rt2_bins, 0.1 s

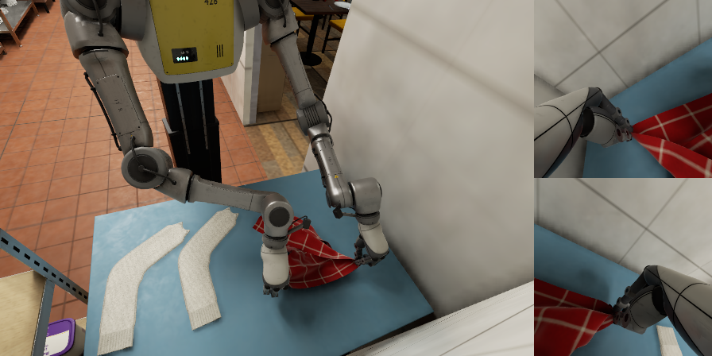R 704 -17 912, 0 0 -100, 90 -44 0, 0, tips 16 38 135, 25 52 135, 6 52 136, -11 51 132. L 756 258 912, 0 0 -100, -100 0 0, 0, tips 18 -46 135, 26 -55 136, 7 -50 135, -11 -52 132. Base. Camera 872 -219 1642, -54 38 -75, 48 87 10

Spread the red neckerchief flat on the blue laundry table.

0 129 128 132 128 126 132 255 128 128 128 128 128 128 128 128 128 128 128 128 129 129 133 128 127 128 255 128 128 128 128 128 128 128 128 128 128 128 128 128 128 128
